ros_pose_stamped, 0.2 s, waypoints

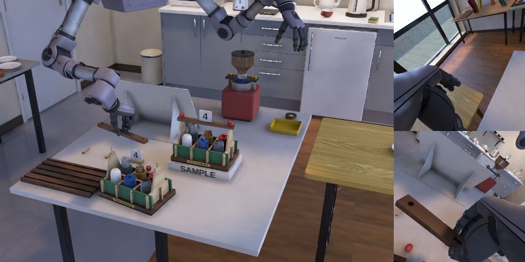R 278 -329 211, -1 1 -100, -23 97 1, 18, tips 15 28 124, 22 61 125, 5 61 126, -12 43 56, -28 40 51. L 573 328 477, -9 -16 -98, -98 16 7, 96, tips 15 12 123, 26 -105 124, 5 -106 125, -16 -106 122, -40 -102 103. Base. Camera 1568 -1213 966, -63 64 -44, 71 70 -1
right_pose: {position: {x: 0.2779, y: -0.3287, z: 0.2112}, orientation: {x: 0.115, y: -0.993, z: -0.004, w: 0.004}}
right_gripper: {position: 0.0184}
right_thumb: {thumb_x: 0.0146, thumb_y: 0.0277, thumb_z: 0.1243}
right_index: {index_x: 0.0217, index_y: 0.0614, index_z: 0.1249}
right_middle: {middle_x: 0.0050, middle_y: 0.0607, middle_z: 0.1255}
right_ring: {ring_x: -0.0118, ring_y: 0.0427, ring_z: 0.0558}
right_little: {little_x: -0.0277, little_y: 0.0401, little_z: 0.0506}
left_pose: {position: {x: 0.5725, y: 0.3278, z: 0.4774}, orientation: {x: 0.647, y: -0.757, z: 0.030, w: 0.085}}
left_gripper: {position: 0.0960}
left_thumb: {thumb_x: 0.0150, thumb_y: 0.0120, thumb_z: 0.1231}
left_index: {index_x: 0.0259, index_y: -0.1055, index_z: 0.1244}
left_middle: {middle_x: 0.0050, middle_y: -0.1062, middle_z: 0.1253}
left_ring: {ring_x: -0.0161, ring_y: -0.1063, ring_z: 0.1217}
left_little: {little_x: -0.0397, little_y: -0.1020, little_z: 0.1032}
base: {forward: 0.0000, left: 0.0000, turn_left: 0.000}

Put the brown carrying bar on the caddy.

right_pose: {position: {x: 0.3287, y: -0.3485, z: 0.2191}, orientation: {x: 0.121, y: -0.993, z: -0.004, w: 0.004}}
right_gripper: {position: 0.0038}
right_thumb: {thumb_x: 0.0178, thumb_y: 0.0525, thumb_z: 0.1159}
right_index: {index_x: 0.0207, index_y: 0.0508, index_z: 0.1211}
right_middle: {middle_x: 0.0050, middle_y: 0.0494, middle_z: 0.1201}
right_ring: {ring_x: -0.0117, ring_y: 0.0428, ring_z: 0.0558}
right_little: {little_x: -0.0274, little_y: 0.0397, little_z: 0.0510}
left_pose: {position: {x: 0.5728, y: 0.3279, z: 0.4775}, orientation: {x: 0.647, y: -0.757, z: 0.030, w: 0.086}}
base: {forward: 0.0001, left: 0.0001, turn_left: 0.000}
